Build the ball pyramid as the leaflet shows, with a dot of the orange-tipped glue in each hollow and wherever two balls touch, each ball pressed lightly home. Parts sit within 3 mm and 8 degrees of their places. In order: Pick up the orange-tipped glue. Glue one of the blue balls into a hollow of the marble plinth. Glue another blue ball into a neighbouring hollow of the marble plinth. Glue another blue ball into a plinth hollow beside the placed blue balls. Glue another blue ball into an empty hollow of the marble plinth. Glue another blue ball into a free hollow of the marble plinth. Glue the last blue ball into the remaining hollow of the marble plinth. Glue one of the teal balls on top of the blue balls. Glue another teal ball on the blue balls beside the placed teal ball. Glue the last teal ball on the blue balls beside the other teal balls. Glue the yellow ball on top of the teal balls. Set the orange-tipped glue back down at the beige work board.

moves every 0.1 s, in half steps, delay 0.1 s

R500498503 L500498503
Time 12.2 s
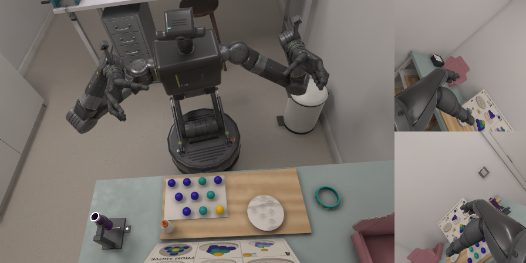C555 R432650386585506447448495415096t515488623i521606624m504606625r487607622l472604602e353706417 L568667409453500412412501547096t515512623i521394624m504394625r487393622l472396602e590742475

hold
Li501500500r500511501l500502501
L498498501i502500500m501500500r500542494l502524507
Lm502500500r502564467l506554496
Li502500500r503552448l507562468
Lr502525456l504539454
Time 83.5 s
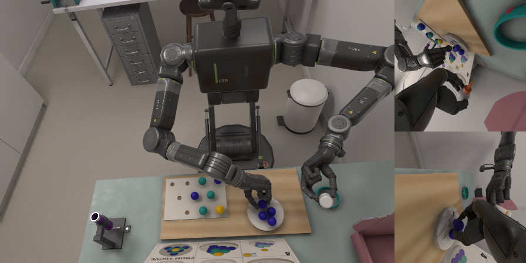C555 R527722324522579443593500536015t515526624i516565626m507545563r490542556l478542551e437709384 L567696320501490401591458505027t515476624i523434626m507434625r490458559l479459554e643670420

R497518502
R497514502
R498510501
R498510501
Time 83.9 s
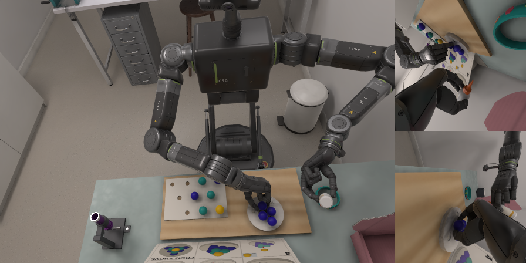C555 R527726324522579443593500536015t515526624i516565626m507545563r490542556l478542551e437711385 L567696320501490401591458505027t515476624i523434626m507434625r490458559l479459554e643670420

Rt502512497r500501500
hold
R497502502
hold
hold
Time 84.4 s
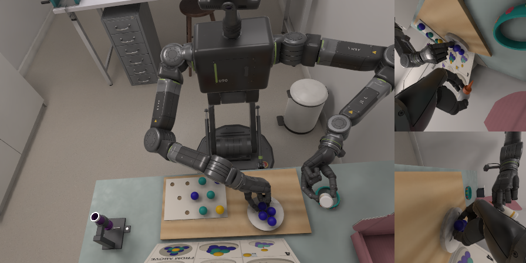C555 R527727324522579443593500536014t515526624i515565626m507545563r490543556l478542551e437711386 L567696320501490401591458505027t515476624i523434626m507434625r490458559l479459554e643670420

R497500502
R498498501t502509498i501491497
Rt501503499i500497499
Rt500499500i500501500
Rt500499500i500501500
Rt500498500i501502500
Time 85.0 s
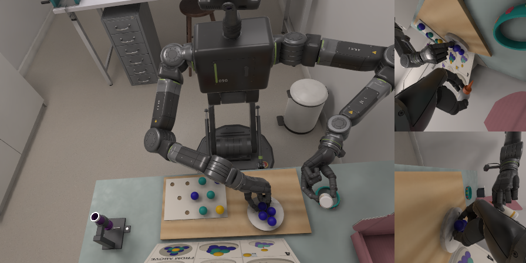C555 R527727324522579443593500536016t515525624i515567626m507545563r490543556l478542551e437711386 L567696320501490401591458505027t515476624i523434626m507434625r490458559l479459554e643670420

Rt500498500i500502500
Rt500495500i500506500m500499502r500499501l500499501
Rt500497500i500506500m500499505r500498504
Ri500506500m500499506r500499504l500499504
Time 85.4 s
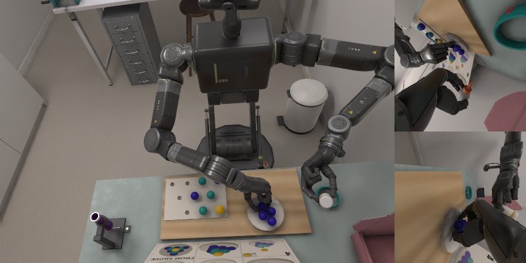C555 R527727324522579443593500536021t515522624i515570625m507545564r490542557l478541551e437711386 L567696320501490401591458505027t515476624i523434626m507434625r490458559l479459554e643670420

Ri500502500m499500506r500499507
R497494502t501498500i500501500m499500506l501499506
R497476502m500499505r500499505l501500503
R492456503t500499500m500499504r500500502l500500503
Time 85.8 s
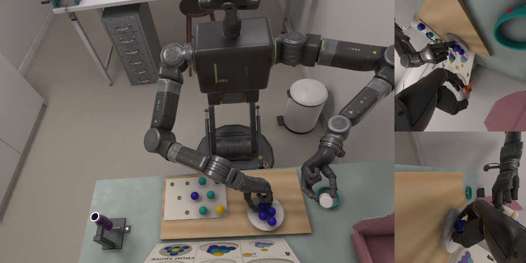C555 R527727324522579443593500536024t515520624i515574625m506544571r490541564l478540556e437711386 L567696320501490401591458505027t515476624i523434626m507434625r490458559l479459554e643670420

R469442507500506500500m500500502r500500502l500500502
R440444515502512499500m500500501r500500501l501499502
R407462521503520500500l501500501
R383486527503524500500l501500501
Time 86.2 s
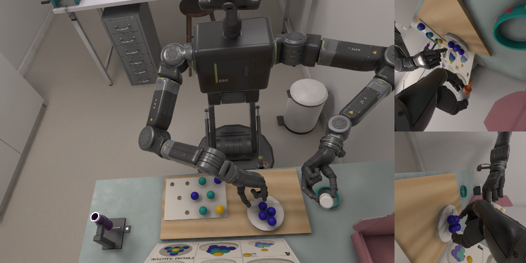C555 R519717326519579442595499531025t515520624i515575625m506543574r490540566l479539559e433708385 L567696320501490401591458505027t515476624i523434626m507434625r490458559l479459554e643670420

R370500529504526502500
R371502531506526501500
R371502531506526501500
R373502530504526502500
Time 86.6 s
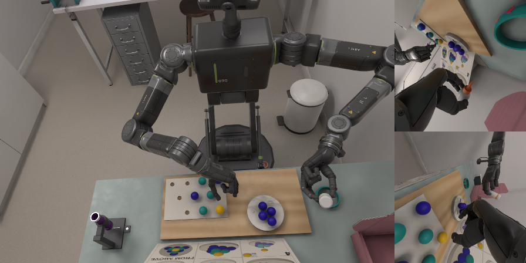C555 R494717331509581442599499514025t515520624i515575625m506543574r490540566l479539560e414709395 L567696320501490401591458505027t515476624i523434626m507434625r490458559l479459554e643670420

R382502528504526502500
R398506523503524500500e430482566
R428516516503516500500
R455524511
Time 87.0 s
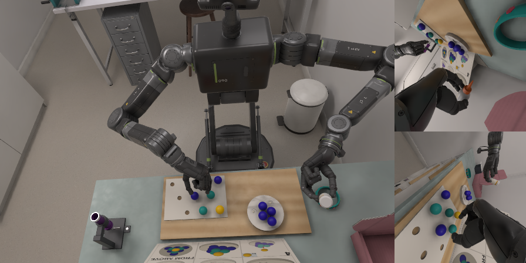C555 R472718336499582443600499497025t515520624i515575625m506543574r490540566l479539560e398707409 L567696320501490401591458505027t515476624i523434626m507434625r490458559l479459554e643670420

R481518505
R494508502
hold
hold
hold
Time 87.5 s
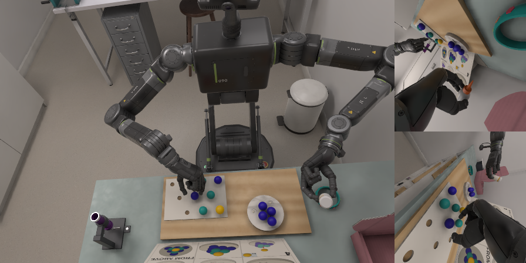C555 R468721337498582443600500496025t515520624i515575625m506543574r490540566l479539560e394706414 L567696320501490400591458505027t515476624i523434626m507434625r490458559l479459554e643670420

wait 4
R501514502
R501528502
R500536503
R500528503
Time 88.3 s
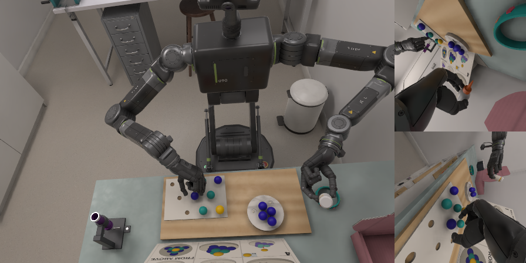C555 R469724337498583444600500496025t515520624i515575625m506543574r490540566l479539560e394707414 L567696320501490401591458505027t515476624i523434626m507434625r490458559l479459554e643670420

R500520503
R500510503
hold
hold
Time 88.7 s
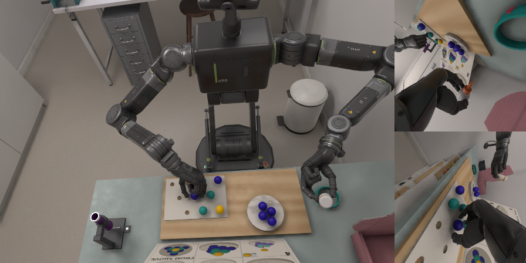C555 R469728337498582443600500496025t515520624i515575625m506543574r490540566l479539560e394709416 L567696320501490401591458505027t515476624i523434626m507434625r490458559l479459554e643670420

Rt500502500i500497500
Rt500505500i500495500
Ri500495500
Rt500504500i500495500
Rt500503500i500495500
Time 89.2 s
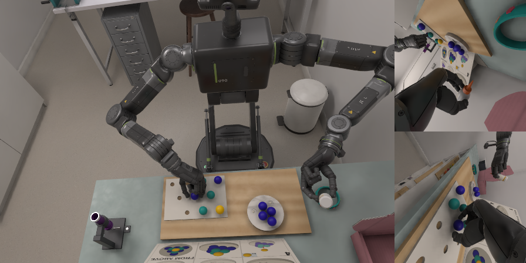C555 R469729337498582443600500496019t515523624i515571626m506543574r490540566l479539560e394709416 L567696320501490401591458505027t515476624i523434626m507434625r490458559l479459554e643670420

Rt500503500i500495500
Rt500504500i500499500
Rt500501500i500497499
Rt500505499i500492498m500500498r500500498l500500499
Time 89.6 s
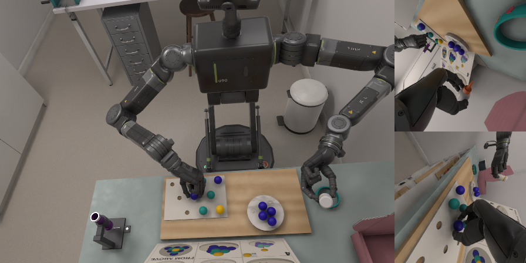C555 R469729337498582443600500496015t515525624i515568626m506543574r490540566l479539560e394709416 L567696320501490401591458505027t515476624i523434626m507434625r490458559l479459554e643670420

Rt500509498i501487497m500500497r500500497l500500497
Rt501511497m500500497
Rt501512497i502488497m500500497r500500497
Rm500500497r500500497l501501498
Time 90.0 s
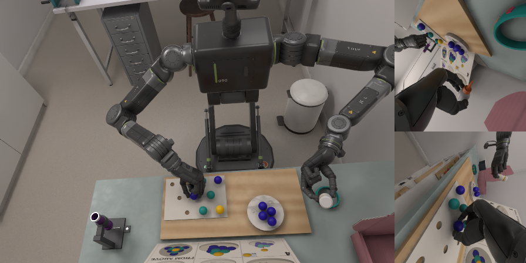C555 R469729337498582443600500496014t515526624i515566625m507543572r490540564l479540557e394709416 L567696320501490401591458505027t515476624i523434626m507434625r490458559l479459554e643670420

Rm500500497l501501498
Rm500500497r500500497l501501498
Rm500500497l500500498
R500488500m500500497r500501497l500500498
R500468500
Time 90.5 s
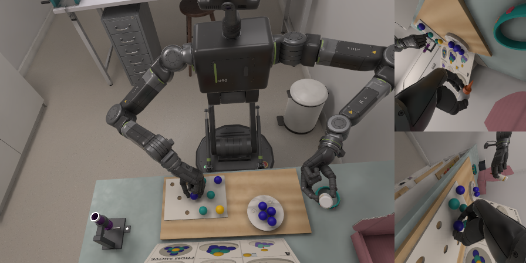C555 R469729337498582443600500496014t515526624i515566625m507544567r490540560l479541554e394709416 L567696320501490401591458505027t515476624i523434626m507434625r490458559l479459554e643670420

R510446500m500500497r500501498l500501498
R530430499500502500500
R562436494500510500500
R595458488500522500500m500501499r500501499l500501499
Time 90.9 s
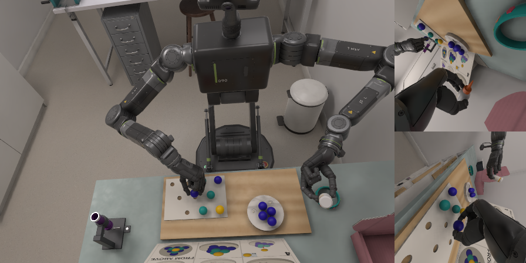C555 R471720337497582444600500495014t515526624i515566625m507544564r490541557l478541552e396707411 L567696320501490401591458505027t515476624i523434626m507434625r490458559l479459554e643670420

R620480484502528499500
R630490483502530499500
R632494482500528500500m500501500r499501499
R630494483500528500500
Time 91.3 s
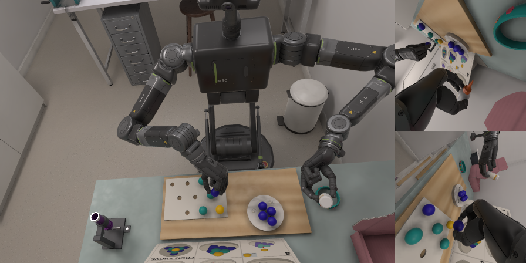C555 R492715333489583446598500479014t515526624i515566625m507545563r490542557l478542551e413708395 L567696320501490400591458505027t515476624i523434626m507434625r490458559l479459554e643670420

R630494483500528500500
R630494483500528500500
R621498485500526500500
R607504486499524498500
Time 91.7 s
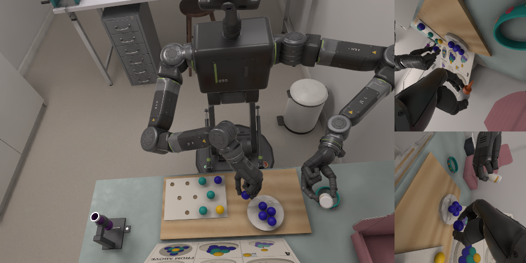C555 R517714330478584450592500461015t515526624i515566625m507545563r490543556l478542551e439707383 L567696320501490401591458505027t515476624i523434626m507434625r490458559l479459554e643670420

R579514490499518498500
R546526494
R519528498
R503518500
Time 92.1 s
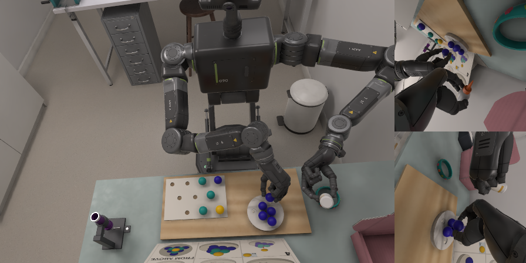C555 R534717328472584453586500450015t515526624i515566625m507545563r490543556l478542551e457706380 L567696320501490401591458505027t515476624i523434626m507434625r490458559l479459554e643670420

hold
hold
hold
R500514503
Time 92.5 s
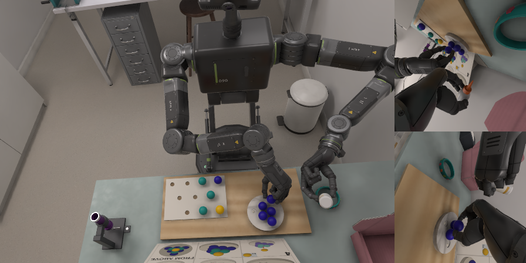C555 R535719327473584453587500450015t515526624i515566625m507545563r490543556l478542551e457707381 L567696320501490401591458505027t515476624i523434626m507434625r490458559l479459554e643670420

R502526503
R500532503
R498524501
R497520502
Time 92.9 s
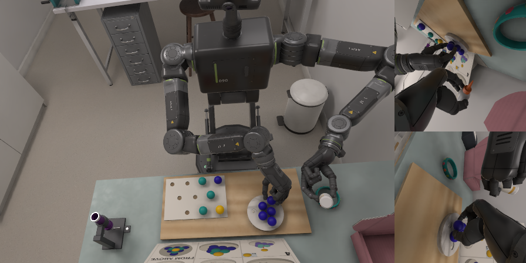C555 R535723328473584453587500450015t515526624i515566625m507545563r490543556l478542551e457709382 L567696320501490400591458505027t515476624i523434626m507434625r490458559l479459554e643670420

R500514503
R500510503
R497508502
R497506502
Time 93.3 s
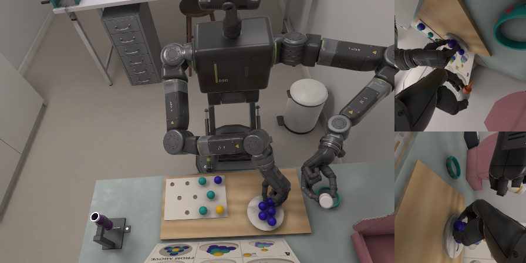C555 R535727328473584453587500450015t515526624i515566625m507545563r490543556l478542551e456711383 L567696320501490401591458505027t515476624i523434626m507434625r490458559l479459554e643670420

hold
hold
R497500502
R497496502t501509498i501491498
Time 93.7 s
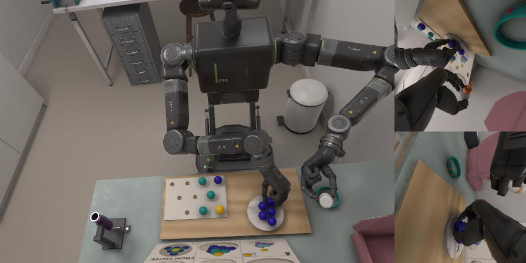C555 R535727328473584452587499450015t514526624i515566625m507545563r490543556l478542551e456711383 L567696320501490401591458505027t515476624i523434626m507434625r490458559l479459554e643670420

Rt500503499i500497499
Rt500499500i500501500
Rt500499500i500501500
Rt500498500i500502500
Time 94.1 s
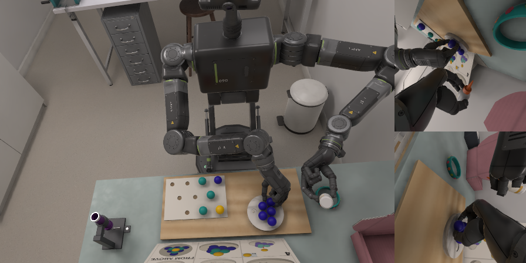C555 R535727328473584453587500450017t514525624i515567625m507545563r490543556l478542551e456711383 L567696320501490400591458505027t515476624i523434626m507434625r490458559l479459554e643670420

Rt500498500i500502500
Rt500496500i500504500
Rt500498500m500499502r500499502l500499501
Rt501499500m500498506r500499504l500498503
Rt501500500m500498507l501498506
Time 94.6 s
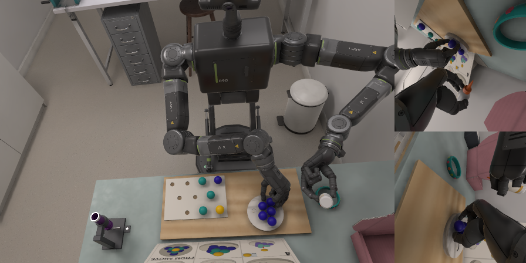C555 R535727328473584453587500450022t514522624i515571626m507545564r490542557l478542552e456711383 L567696320501490401591458505027t515476624i523434626m507434625r490458559l479459554e643670420

R498494501t501498500i500502500m500499507r500499506l501499503
R498474501m499500506l501498503
R494454505i500502500r500499505l501499503
R467442519500492500500
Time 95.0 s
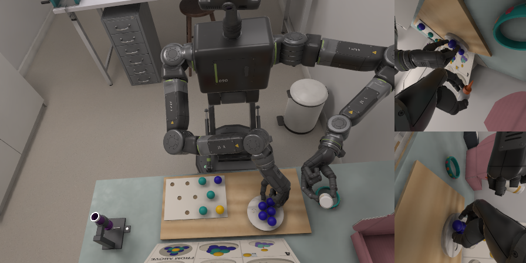C555 R535724328473584453587500450023t515520624i515574626m506543573r490541563l479539556e456711383 L567696320501490401591458505027t515476624i523434626m507434625r490458559l479459554e643670420

R436446536500484500500
R400466551500478500500l500500501
R381488562500472500500l500500501
R372502567500470500500
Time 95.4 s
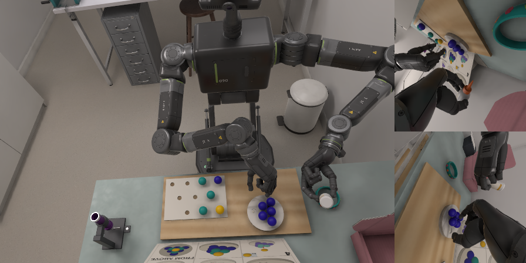C555 R522716335478584450592500460024t515520624i515575626m506543574r490540566l479539559e445709383 L567696320501490401591458505027t515476624i523434626m507434625r490458559l479459554e643670420

R372504567500468500500
R379506563501468502500
R394508556501470502500
R423518541501480502500
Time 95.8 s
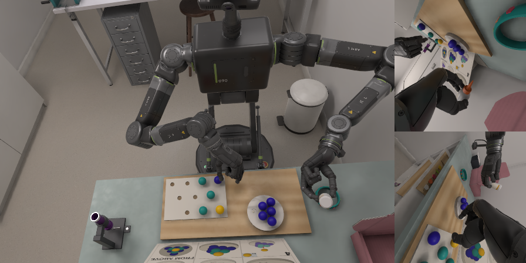C555 R498717347489583445598500480024t515520624i515575626m506543574r490540566l479539559e418712395 L567696320501490401591458505027t515476624i523434626m507434625r490458559l479459554e643670420

R453526525
R479522512
hold
hold
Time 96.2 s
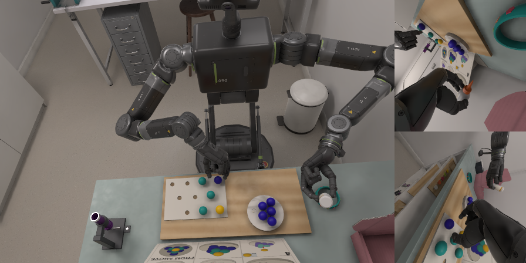C555 R490721351493583445599500486024t515520624i515575626m506543574r490540566l479539559e405712405 L567696320501490401591458505027t515476624i523434626m507434625r490458559l479459554e643670420

hold
R497514502
R497528502
R497536502
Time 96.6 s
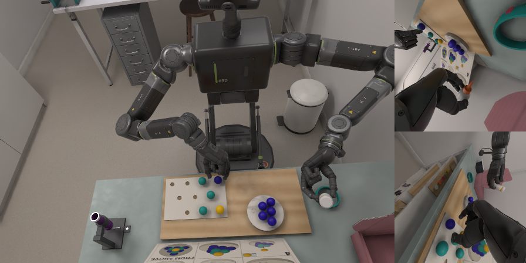C555 R490723351492583445599500486024t515520624i515575626m506543574r490540566l479539559e405712405 L567696320501490401591458505027t515476624i523434626m507434625r490458559l479459554e643670420

R498528501
R498520501
R500510503
R500504503
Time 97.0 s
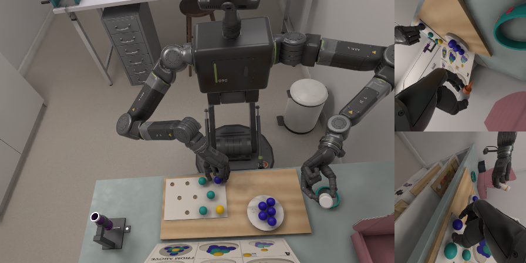C555 R490728351492583445599500486024t515520624i515575626m506543574r490540566l479539559e404715408 L567696320501490401591458505027t515476624i523434626m507434625r490458559l479459554e643670420

hold
hold
Rt500504501i500494500
hold
R498498501t500504500i500494500
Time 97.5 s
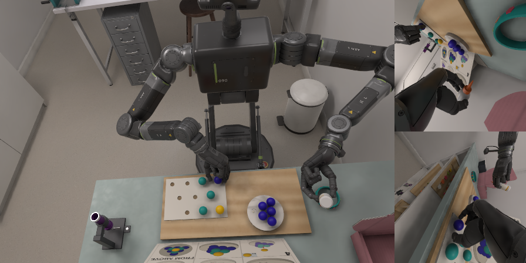C555 R490729351492583445599500486022t515521625i515572626m506543574r490540566l479539559e404715408 L567696320501490401591458505027t515476624i523434626m507434625r490458559l479459554e643670420

Rt500506500i500494500
Rt500506500i500493500
Rt500505500i500498500
Rt500502499i500495499
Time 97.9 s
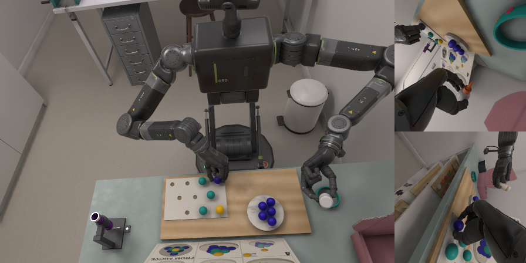C555 R490729351492583445599500486015t515526625i515568626m506543574r490540566l479539559e404715408 L567696320501490401591458505027t515476624i523434626m507434625r490458559l479459554e643670420

Rt501506498i501491497m500500499r500500499l500500499
Rt501510497i502486496m501500497r500500497l501500497
Rt501512497
Rt501513497m500500497r500500497
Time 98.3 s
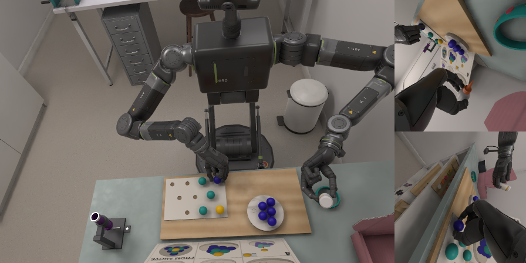C555 R490729351492583445599500486014t515526624i515566625m506543572r490540564l479539558e404715408 L567696320501490401591458505027t515476624i523434626m507434625r490458559l479459554e643670420

Rm500500497r500500497l501501497
Rm500500497
Rm500500497r500500497
Rm500500497r500501497l500500498
R498494501
R498476501m500500497r500501497l500500498
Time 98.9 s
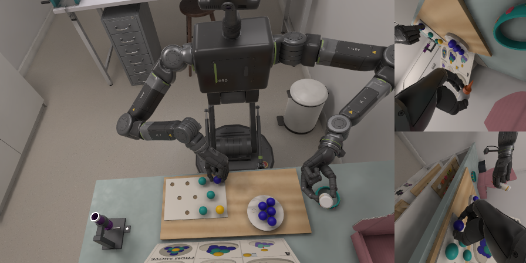C555 R490729351492583445599500486014t515526624i515566625m507543567r490540560l479540554e404715408 L567696320501490401591458505027t515476624i523434626m507434625r490458559l479459554e643670420

R502454499
R513436490500506497500
R523432477503514495500m500501498r500501499l500501499
R528448470511530488500
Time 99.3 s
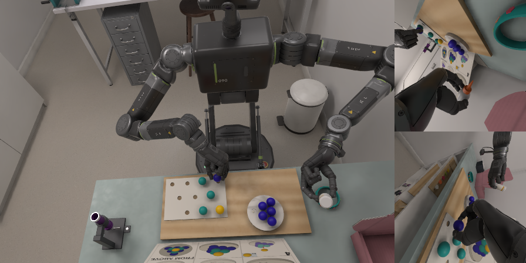C555 R491722350492583445599500485014t515526624i515566625m507543564r490541557l479540552e406712404 L567696320501490401591458505027t515476624i523434626m507434625r490458559l479459554e643670420

R529470469516546485500
R532488467518554481500m500501500r499501499l500501500
R536492461516556482500
R538494457516556482500
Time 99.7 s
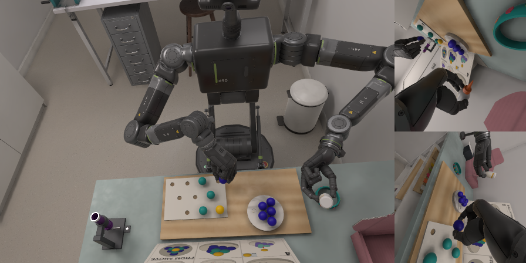C555 R497715344487589457591493459014t515526624i515566625m507544563r490542556l478541551e417712395 L567696320501490400591458505027t515476624i523434626m507434625r490458559l479459554e643670420

R541492455515558480500
R542492454517558479500
R541494455518558481500
R541494455518556481500e569474468
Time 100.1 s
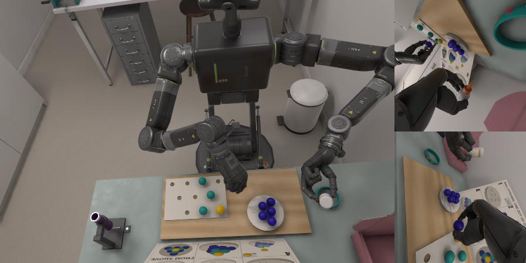C555 R505714336486595474567490427014t515526624i515566625m507545563r489543556l478542551e433712388 L567696320501490400591458505027t515476624i523434626m507434625r490458559l479459554e643670420

R539496456516556482500e551452464
R534496460515556480500e535436464
R530498463515556480500e528434468
R525498467513550482500e531446475
